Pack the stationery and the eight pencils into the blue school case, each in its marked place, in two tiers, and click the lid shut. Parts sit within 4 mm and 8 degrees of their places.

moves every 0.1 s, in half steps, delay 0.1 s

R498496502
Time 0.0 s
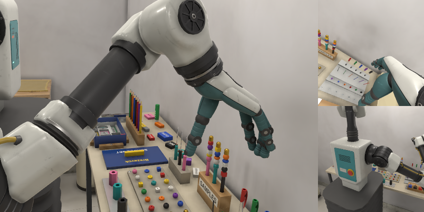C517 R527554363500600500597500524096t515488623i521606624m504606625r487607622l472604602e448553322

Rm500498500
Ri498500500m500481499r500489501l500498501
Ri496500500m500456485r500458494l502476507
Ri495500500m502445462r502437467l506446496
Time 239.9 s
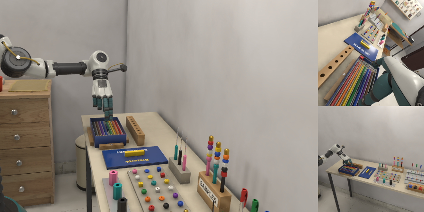C517 R450601534502600499530499405096t515488623i523604625m506603626r490540566l479539560e366552527

Rm500502500
B500498500
B503490500
B507478500
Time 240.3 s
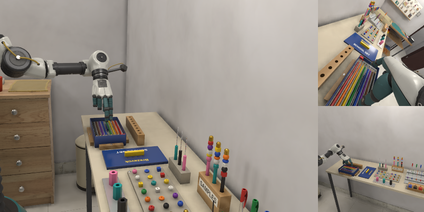C517 R450600534502600499530499405096t515488623i523604625m506606625r490540566l479539560e367552527

B512465499
R508504497 B515454499
B517448499
B517447499
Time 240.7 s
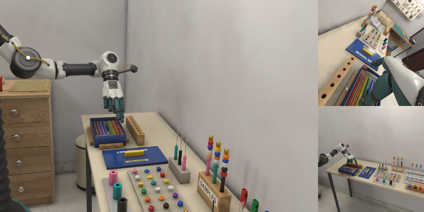C517 R468601526502600500530499405096t515488623i523604625m506607625r490540566l479539560e383552520

B516451499
B513459499
B510470500
B505484500
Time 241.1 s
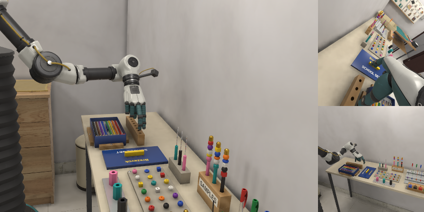C517 R484602519502600500530499405096t515488623i523604625m506607625r490540566l479539560e397553513

hold
hold
hold
hold
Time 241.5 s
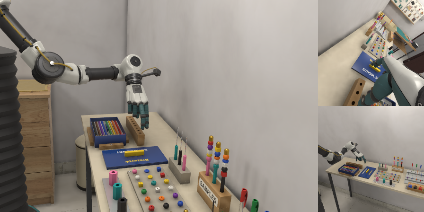C517 R484600519502600499530499405096t515488623i523604625m506607625r490540566l479539560e401553511

hold
hold
hold
hold
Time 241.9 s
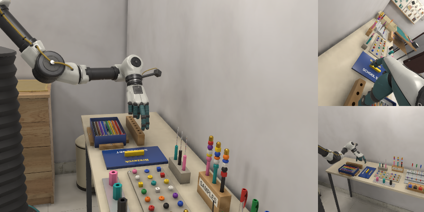C517 R486601518502600500530499405096t515488623i523604625m506607625r490540566l479539560e401552512

hold
hold
hold
hold
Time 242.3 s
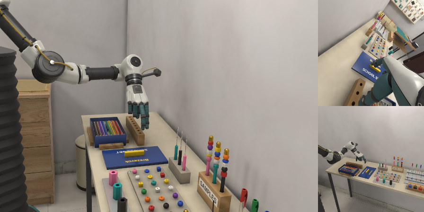C517 R485601518502600499530499405096t515488623i523605625m506607625r490540566l479539560e401553512

hold
R495502483t500514502i501491501m500492500
R493508461t500518502i501488501m500488500
R488518431500500502500t500516501i500488500m500488500
R487526413t500511500i500491499m500488500
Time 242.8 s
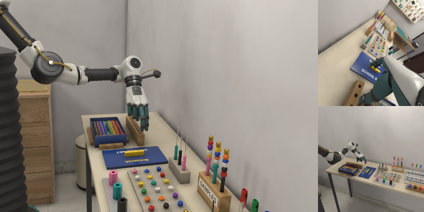C517 R485602515502600499530499405084t515499625i524596626m506599625r490540566l479539560e401553508

R485530403t500512500i500490500m500488500
R485528405500500502500t500514500i500488500m500488500
R487520425t500513500i500488500m500488500
R491512451t500510500i500488500m500488500
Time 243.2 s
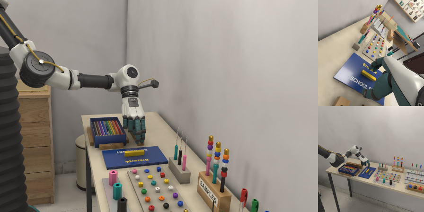C517 R483609496500600500530500405054t515515625i524583626m506584625r490540566l479539560e398551492

R494504477t500502500i500495500m500488500
Rt500502500i500495500m500495500
Rt500500499i500499500m500500499
Rt500506498i500496499m500499499r500500499l500500499
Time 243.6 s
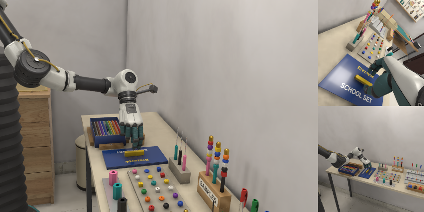C517 R482611489500600500530500405034t515522625i524572626m506571625r490540566l479539560e397549487

Rt500499500i500499500m500499500r500499500l499500500
Rt500505500i500497500m500497500r500500499l500500499
Rt501510498i499495499m500495499r500500497l500500498
R498498502t501516496i499492498m500492498l501501497
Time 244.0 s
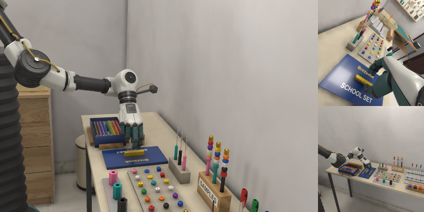C517 R482611489500600500530500405029t515526624i524569625m506570625r490540565l478539559e397549487

Rt500496501i500501501m500501501r500500501l500500501
Ri501504501
Rl500500502
Rr500500501
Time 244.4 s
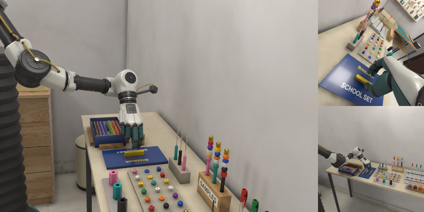C517 R482611489500600500530500405029t515526624i524569625m506569625r490540565l478539559e397550487

hold
R498504500
R498522500
R498536502
R498538502
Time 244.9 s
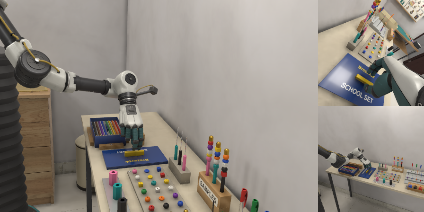C517 R482614489500600500530500405030t515525625i524569625m506570625r490540566l479539559e397551490

R498528500500498500500
R498512500
hold
hold
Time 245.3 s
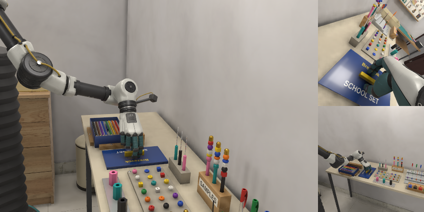C517 R482620489500600500531500405030t515525625i524569625m506570625r490540566l479539559e397552493

hold
Rt500506500i500496500m500495500
hold
Rt500506500i500496500m500494500
Rt500505500i500495500m500494500
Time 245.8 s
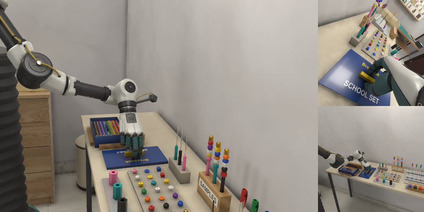C517 R482619489500600500531500405021t515529625i524566625m506565626r490540566l479539559e397552493

Rt500505500m500494500
Rt499505500i500495500m500494500
Rt499505500i500495500m500494500
Rt500500499i500495500m500499499
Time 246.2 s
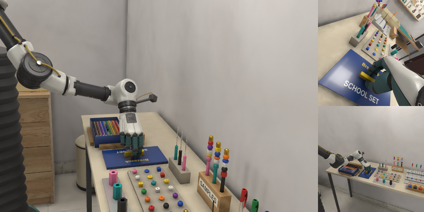C517 R482619489500600500531500405010t515534625i524560625m506559626r490540566l479539559e397552493

Rt500500499i500495500m500500499
Rt500506498i499499499m500496498
Rt501515496i499496498m500492497r500500498l500500499
Rt502522493i498493497m499490496r500500497l501500497
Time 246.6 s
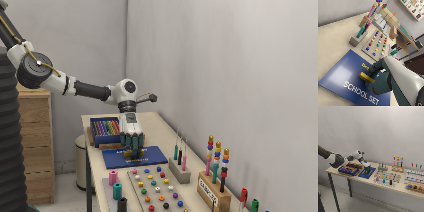C517 R482619489500600500531500405009t515534624i524558625m506558625r490540566l479539559e397552493

R498486500t502523492i498491497m499489495
R498466500t502521492r500500497
R498440502m499488495r500500497l500500498
R495424507500496500500l500500498
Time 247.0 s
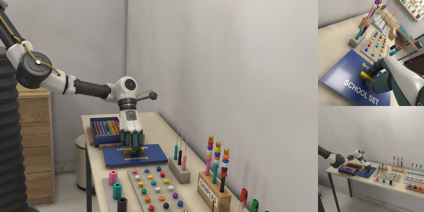C517 R482614490500600500531500405007t515536624i523558625m506558625r490540562l479539556e397551489

R482426525500478500500r500500497l500500498
R463442557500452502500i499490496l500501498
R446458585500430502500r500501497l500501498
R440468596500420502500
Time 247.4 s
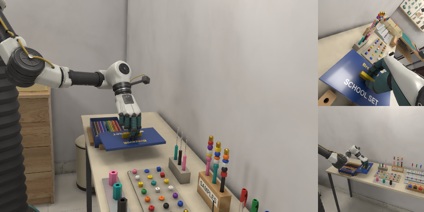C517 R476602499500600500556500417007t515536624i524558625m506557626r490540559l479540553e393546476

R436476599500416502500l500501498
R437486594500416500500t501520492r499501499
R441496590502416500500
R442510583502414500500
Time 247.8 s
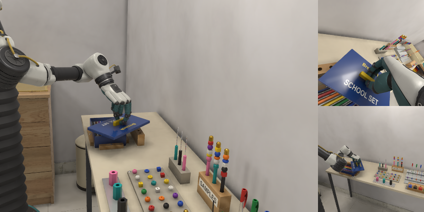C517 R465599516500600499590500456007t515536624i524558625m506557626r490541557l478541551e387546469

R444518573502418500500i498491497r500501499
R444524565502424500500
R455522555502434500500
R467518540502450500500
